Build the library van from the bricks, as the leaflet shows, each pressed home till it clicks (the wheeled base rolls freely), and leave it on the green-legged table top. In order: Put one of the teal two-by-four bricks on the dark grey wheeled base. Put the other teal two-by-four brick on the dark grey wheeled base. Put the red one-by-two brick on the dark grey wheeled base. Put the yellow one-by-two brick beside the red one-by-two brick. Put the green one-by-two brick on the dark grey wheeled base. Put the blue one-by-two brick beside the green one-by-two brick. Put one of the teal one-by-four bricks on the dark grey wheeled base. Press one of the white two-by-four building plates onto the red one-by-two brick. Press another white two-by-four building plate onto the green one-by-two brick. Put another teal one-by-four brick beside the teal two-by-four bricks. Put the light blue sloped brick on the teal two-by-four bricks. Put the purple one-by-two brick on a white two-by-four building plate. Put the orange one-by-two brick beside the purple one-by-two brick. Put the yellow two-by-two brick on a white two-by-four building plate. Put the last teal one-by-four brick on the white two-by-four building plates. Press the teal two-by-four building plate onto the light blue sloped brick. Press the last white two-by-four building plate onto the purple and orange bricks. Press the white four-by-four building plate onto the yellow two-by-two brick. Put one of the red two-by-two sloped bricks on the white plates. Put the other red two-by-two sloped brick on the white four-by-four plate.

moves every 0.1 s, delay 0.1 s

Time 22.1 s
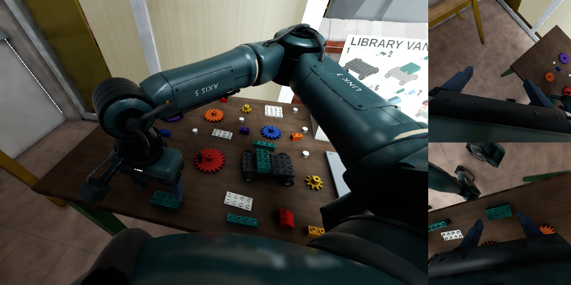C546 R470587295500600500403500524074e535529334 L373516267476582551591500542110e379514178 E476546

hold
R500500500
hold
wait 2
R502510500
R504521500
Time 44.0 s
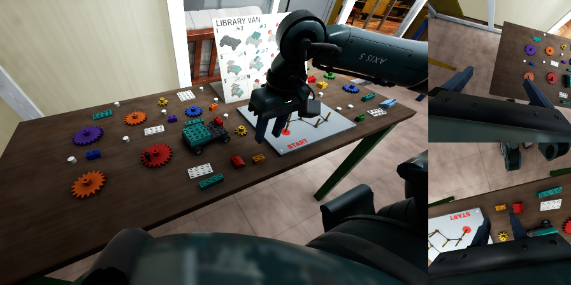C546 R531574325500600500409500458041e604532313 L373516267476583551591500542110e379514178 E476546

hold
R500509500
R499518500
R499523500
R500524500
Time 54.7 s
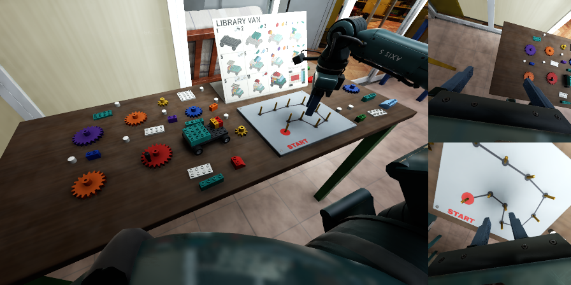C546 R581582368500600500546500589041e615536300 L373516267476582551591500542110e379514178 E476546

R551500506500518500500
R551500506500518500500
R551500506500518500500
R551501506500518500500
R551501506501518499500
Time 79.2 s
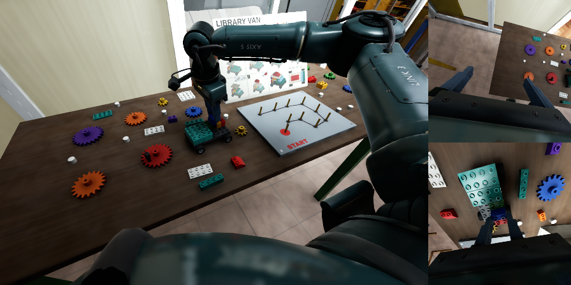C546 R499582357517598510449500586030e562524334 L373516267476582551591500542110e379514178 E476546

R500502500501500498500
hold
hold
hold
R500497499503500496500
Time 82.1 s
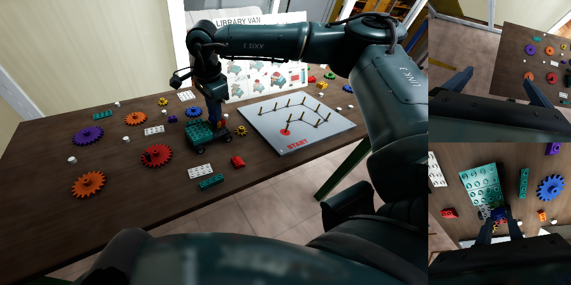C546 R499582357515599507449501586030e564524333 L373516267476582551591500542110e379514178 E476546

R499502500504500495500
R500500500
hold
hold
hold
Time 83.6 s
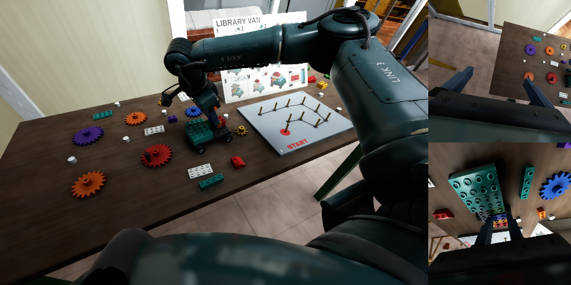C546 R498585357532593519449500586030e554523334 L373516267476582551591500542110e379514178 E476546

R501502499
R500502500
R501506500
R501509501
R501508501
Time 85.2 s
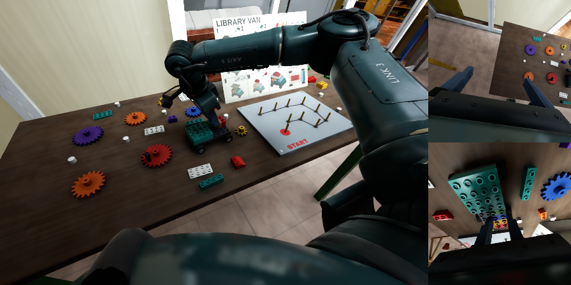C546 R499586357532593519449500586030e554523334 L373516267476582551591500542110e379514178 E476546

hold
hold
R500497500
R500490500
R499486491499500501500
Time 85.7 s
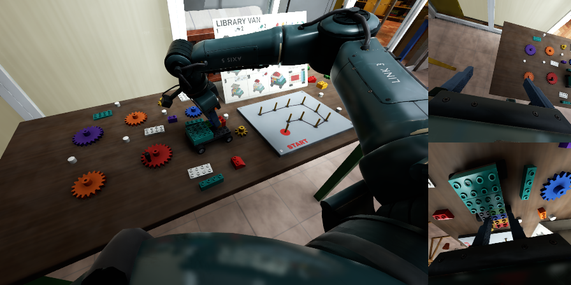C546 R499585357532593519449500586036e554522334 L373516267476582551591500542110e379514178 E476546

R499490473497501505500
R499495457496501509500
R498499447495502511500
R498501443494502511488
R498502442493502511500e516501497
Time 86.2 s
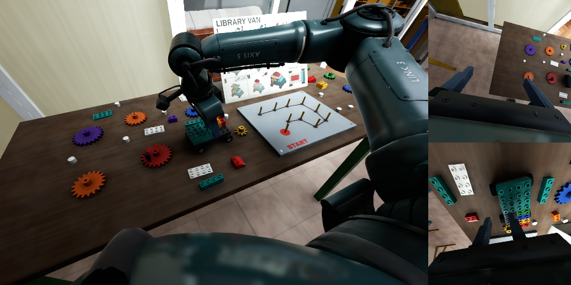C546 R498582334518598511451499587036e563522333 L373516267476582551591500542110e379514178 E476546

R498502444494502511500e513500497
R497504448494502511500
R498508457494501509500
R499513471496501506500
R499513484498501503500
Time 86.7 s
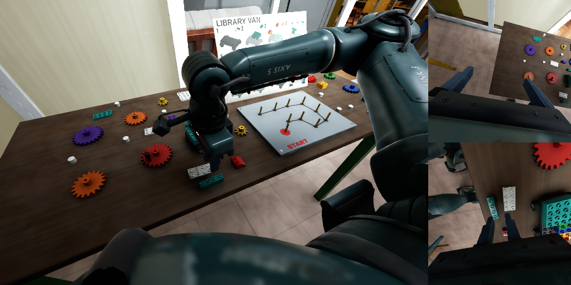C546 R497585310501600501453499589024e568524332 L373516267476582551591500542110e379514178 E476546

R499510494
R499505499499500501500
hold
hold
hold
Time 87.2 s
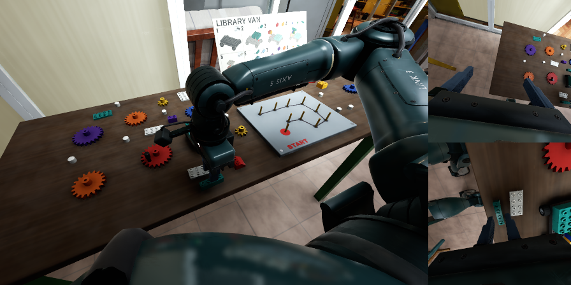C546 R497587308500600500454500589024e568526333 L373516267476582551591500542110e379514178 E476546

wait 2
R501510500
R501519499
R501520499
R500516499
R500511500
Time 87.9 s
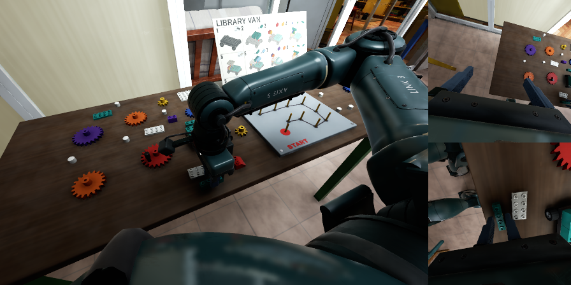C546 R497595308500600500454500589024e568530333 L373516267476582551591500542110e379514178 E476546

R500507500
R500503500
hold
hold
R500500500500499500483
hold
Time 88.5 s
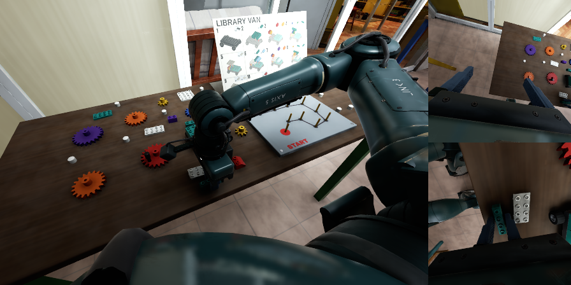C546 R498597308500600500453500588024e568531333 L373516267476582551591500542110e379514178 E476546

hold
hold
hold
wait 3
R500490500
R500479501e502486498
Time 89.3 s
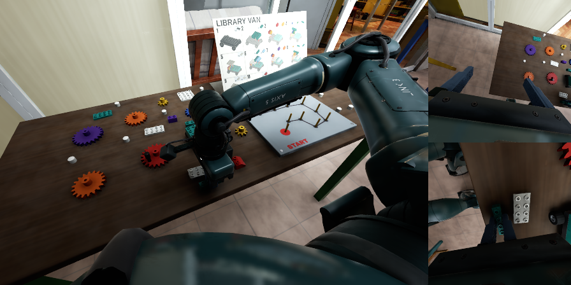C546 R497595308500600500453500588015e568531333 L373516267476582551591500542110e379514178 E476546

R502469508
R504464517
R506468531500499499500
R508477543500498499500
R509488550
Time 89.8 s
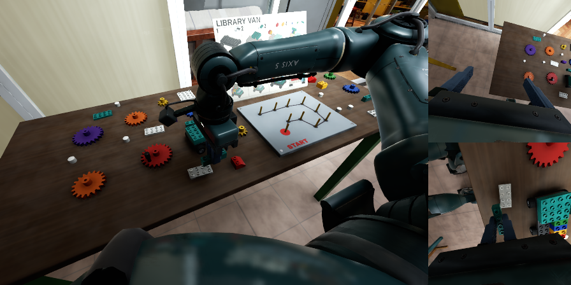C546 R500580321500600500452500588015e574524331 L373516267476582551591500542110e379514178 E476546

R510496553500499500500
R510500550500498500500
R508501545e503501499
R506503535501499500500
R504505524
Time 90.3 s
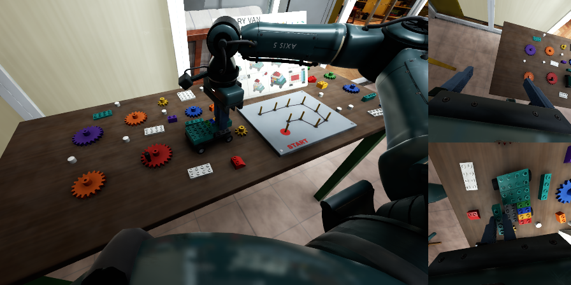C546 R504579345500600499450500586015e578526330 L373516267476582551591500542110e379514178 E476546

R502506512
R500504503
R500502500
hold
R500500500
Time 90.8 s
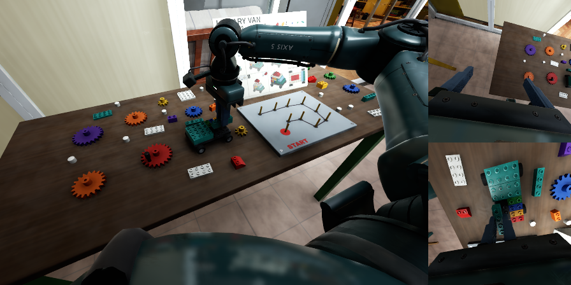C546 R504581349500600500450500586015e577526330 L373516267476582551591500542110e379514178 E476546

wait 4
R499506500
R499512501499500500500
R500513500
R500510500
R499508499
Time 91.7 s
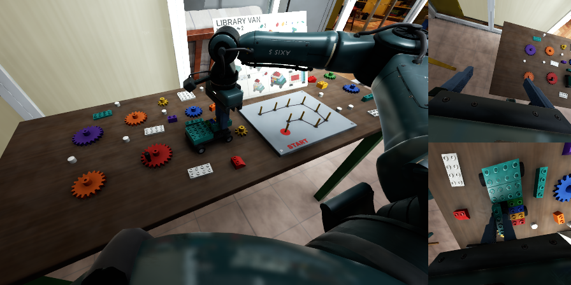C546 R504585349500600499450501586015e577528330 L373516267476582551591500542110e379514178 E476546

R498508499
R499506500
R500504500
R501502499
R501501498
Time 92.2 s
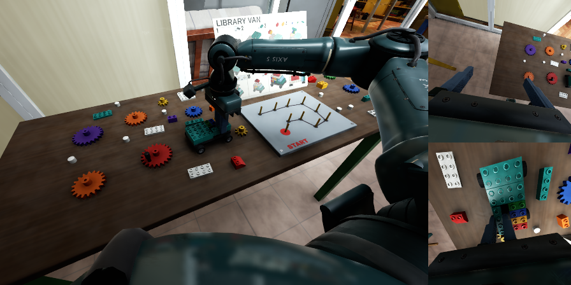C546 R504588348500600499450501586015e577530330 L373516267476582551591500542110e379514178 E476546

R501501499
R500503500
R500508500
R499512500
R500511501
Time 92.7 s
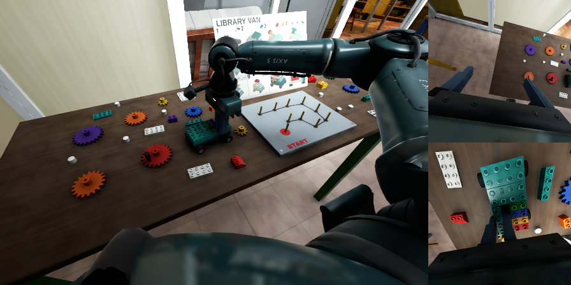C546 R504589348500600499450500586015e577530331 L373516267476582551591500542110e379514178 E476546

hold
R501505501
R501501501
R500500501
hold
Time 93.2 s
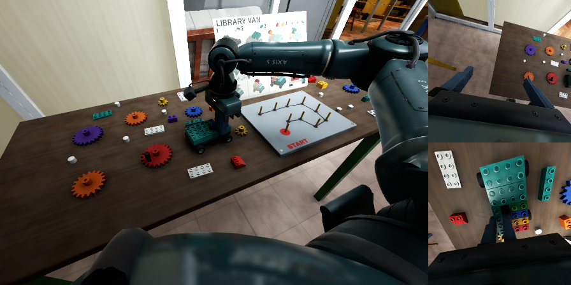C546 R504589348500600499450501586015e577530330 L373516267476582551591500542110e379514178 E476546

hold
hold
hold
R500500500500500500510
R500500500500500500506
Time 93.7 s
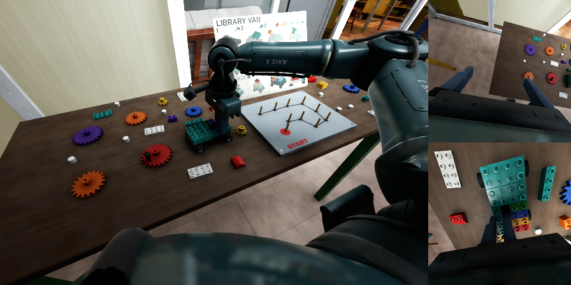C546 R504589348500600499450501586015e577530331 L373516267476582551591500542110e379514178 E476546

hold
hold
R500498500
R500488500
R500479499500499500500
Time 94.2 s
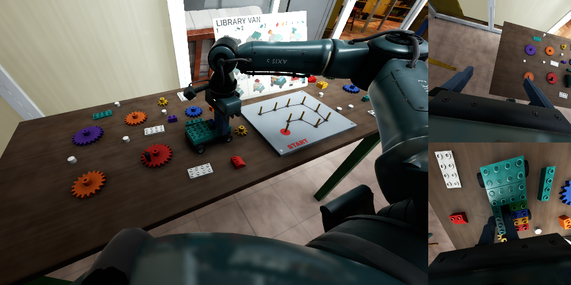C546 R504587348500600499450501586021e577529330 L373516267476582551591500542110e379514178 E476546

R497483494500494500500
R494492488500487500500
R493497486500484500500e496496501
R494499486500483500540e496496501
R494500486500482500540e497498501
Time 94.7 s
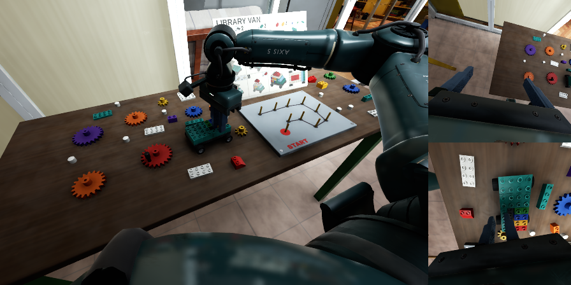C546 R501582343500600499432501573021e576527331 L373516267476582551591500542110e379514178 E476546

R494501486500482500540
R494500487500482500540
R494500487500482500534
R494500487500483500500
R493500487500483500500
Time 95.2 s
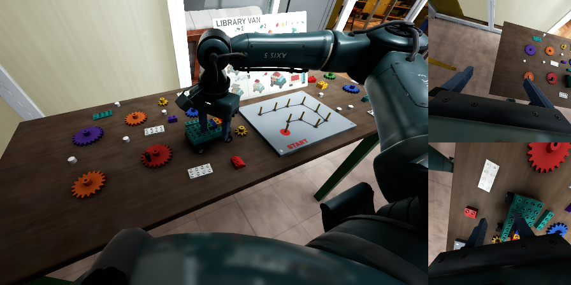C546 R498582335500600499411500546065e573527331 L373516267476582551591500542110e379514178 E476546

R493500487500483500500
R494500486500482500500
R494500486500482500500
R494500487500483500500
R494500487500483500500
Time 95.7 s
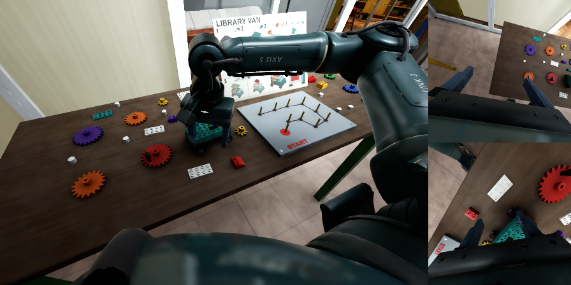C546 R495582328500600500401500514072e570527332 L373516267476582551591500542110e379514178 E476546

R494501487500482500500e493496501
R493502487500482500500
R493502487500483500500
R494503487500483500500
R495505488500483500500
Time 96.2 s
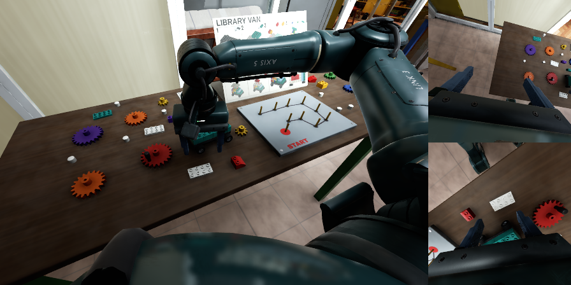C546 R491583321500600500402500481072e565526333 L373516267476582551591500542110e379514178 E476546

R495508490500485500500
R496511492500489500500
R498509495500494500500
R499505499
R500502500
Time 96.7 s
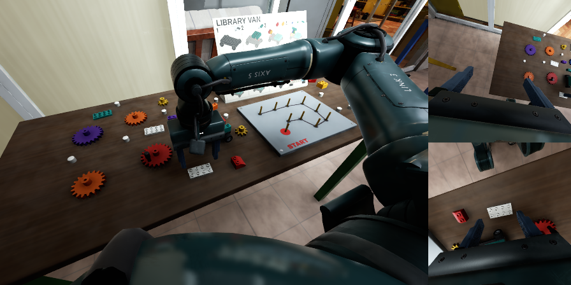C546 R490587317500600500407500464072e563529334 L373516267476582551591500542110e379514178 E476546

hold
hold
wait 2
R500513500
R500525500
R499525500
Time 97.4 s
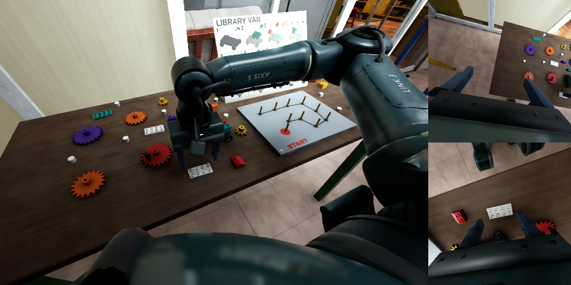C546 R490591317500600500407500464072e563531334 L373516267476582551591500542110e379514178 E476546

R499518500
R500511500
R501506500
R500503500
hold
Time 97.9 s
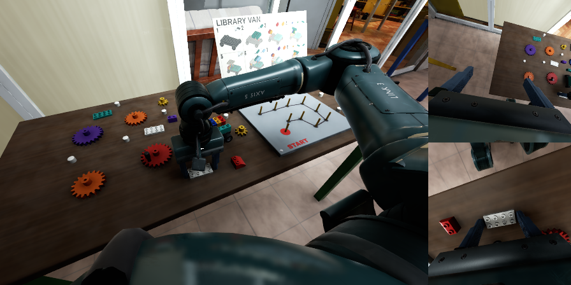C546 R490598317500600500407500464072e562535335 L373516267476582551591500542110e379514178 E476546

hold
R500500500500500500480
hold
hold
hold
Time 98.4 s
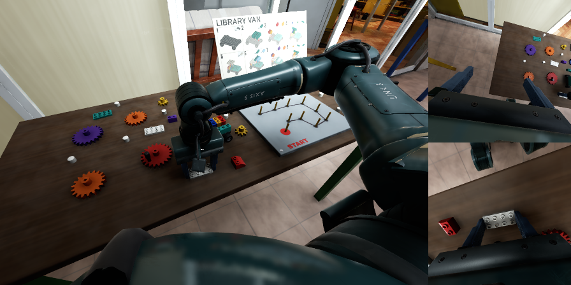C546 R490598317500600500407500464063e562535335 L373516267476582551591500542110e379514178 E476546

hold
hold
R500490500
R500481501500501500500
R501477503500506500500
R502479505500513501500
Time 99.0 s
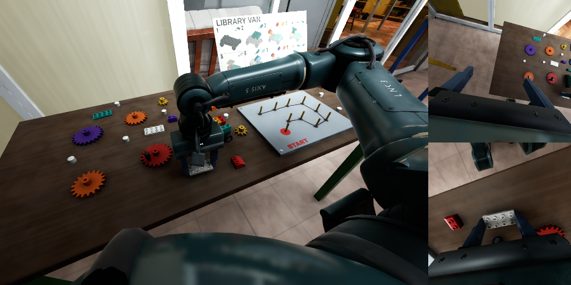C546 R490592318500600500405500468063e563532334 L373516267476582551591500542110e379514178 E476546

R504481507500516500500e507488498
R504482509500517500500e507489498
R504484512500518500500e508492498
R505486513499518500500e507492497
R506489515500518500500e508493497
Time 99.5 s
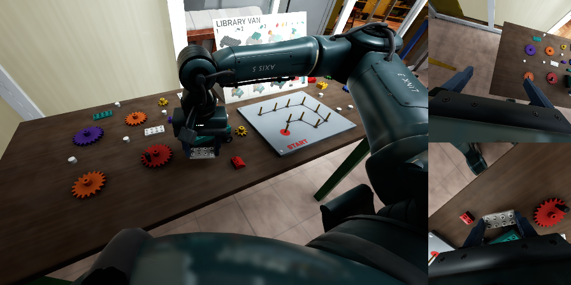C546 R492583323500600500400500500063e567527333 L373516267476582551591500542110e379514178 E476546

R507492517500518500500
R507494518500518500500
R508496518500517500500
R508498519500517500500
R508500519500518500500
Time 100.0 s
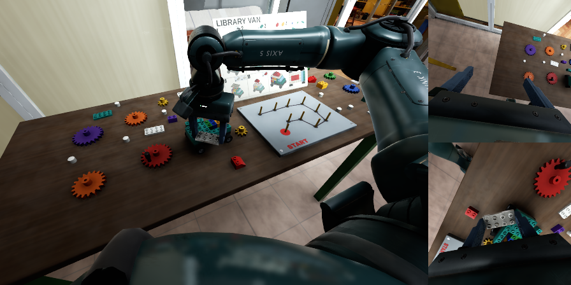C546 R496580333500600500406500533063e571526332 L373516267476582551591500542110e379514178 E476546

R507500519500518500500
R507500518500518500500
R508500518501518500500
R508500519501517500500
R507500519500517500500
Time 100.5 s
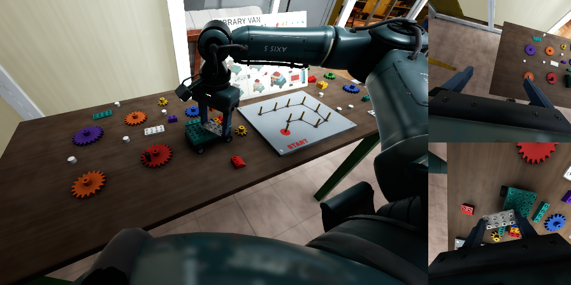C546 R500580343500600500422500563063e574526331 L373516267476582551591500542110e379514178 E476546

R507500519500518500500
R508501519500518500500
R508501518500517500500
R507503517500514500500
R506505515500510500500
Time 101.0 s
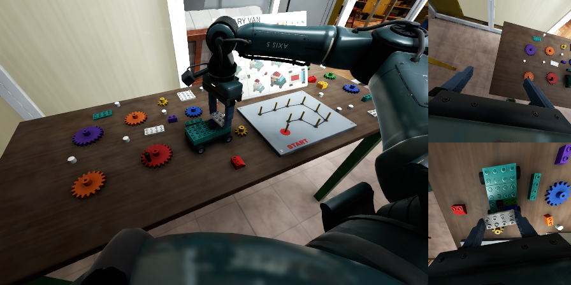C546 R504580353500600500446500584063e576527331 L373516267476582551591500542110e379514178 E476546

R503505509500505500500
R501503503
R500502500
hold
hold
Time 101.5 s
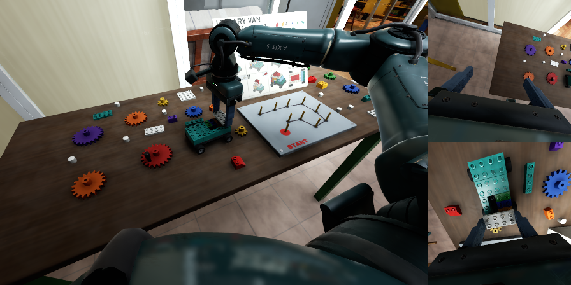C546 R505582356500600500449500586063e576528331 L373516267476582551591500542110e379514178 E476546

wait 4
R499504500
R498507500500501500500e497499501
R499507500
R500504500500500500500
R501503499
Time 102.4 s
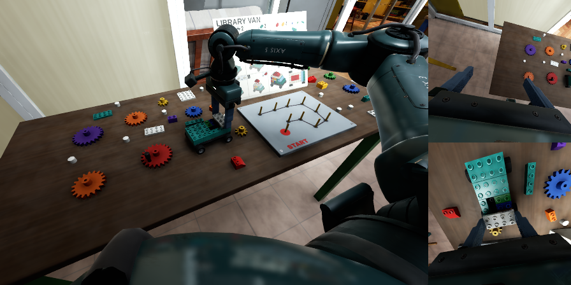C546 R504585355500600500450500587063e575528331 L373516267476582551591500542110e379514178 E476546

R501502499
hold
R500503500
R500509500
R500515500
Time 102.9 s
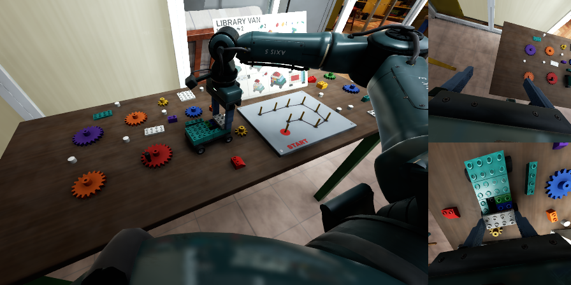C546 R504586356500600500450500587063e575529331 L373516267476582551591500542110e379514178 E476546

R500515501
R501512501
R501507501
R501501501
hold
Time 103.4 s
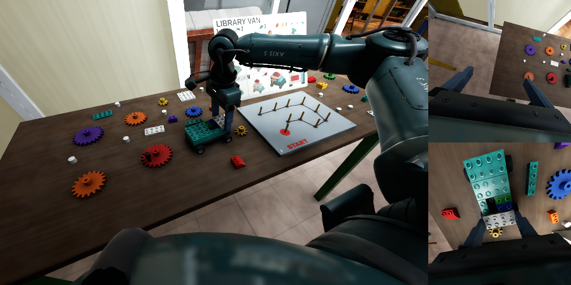C546 R504586355500600500450500587063e575529331 L373516267476582551591500542110e379514178 E476546

R500500500
hold
hold
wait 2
R500500500500500500511
hold
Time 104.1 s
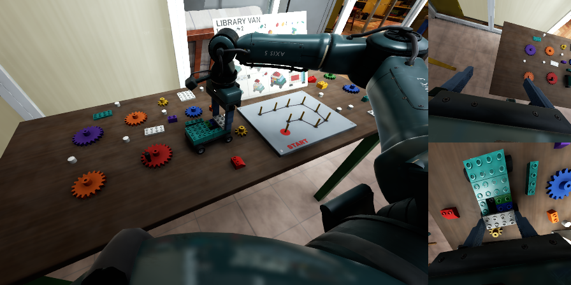C546 R504586355500600500450500586063e575529331 L373516267476582551591500542110e379514178 E476546

hold
hold
R500495500
R500487500
R502479501500504500500
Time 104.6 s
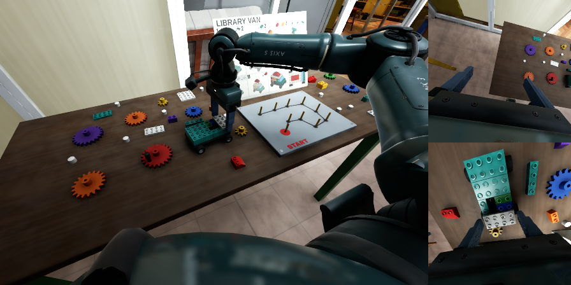C546 R504585355500600500450500586074e575528331 L373516267476582551591500542110e379514178 E476546

R506475502500510500500
R514477503500514500500
R522485505500517500500
R527493506500518500500
R529497507500518500500
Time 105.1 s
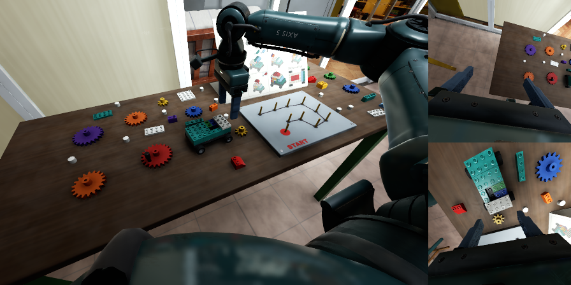C546 R511574357500600500471500596074e582525328 L373516267476582551591500542110e379514178 E476546

R529499507500518500500
R529500507500518500500e520501489
R530500507500518500500e518499489
R530500507500518500500
R529500507500518500500
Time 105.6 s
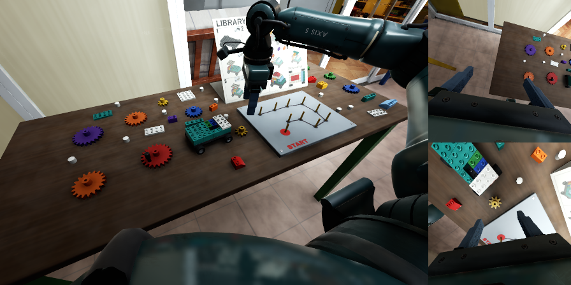C546 R527574361500600500505500600074e593526322 L373516267476582551591500542110e379514178 E476546

R529501507500518499500
R529500507500518499500
R530500507500518500500
R530500507500518500500
R529500507500518500500
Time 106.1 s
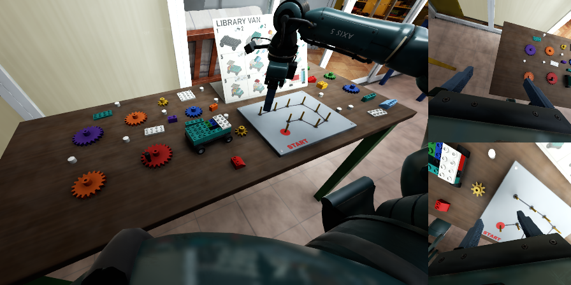C546 R543574365500600500538500592074e601529316 L373516267476582551591500542110e379514178 E476546

R528500507500518500500
R529500507500518500500
R530500507500518500500
R529500506500517500500
R527500506500516500500
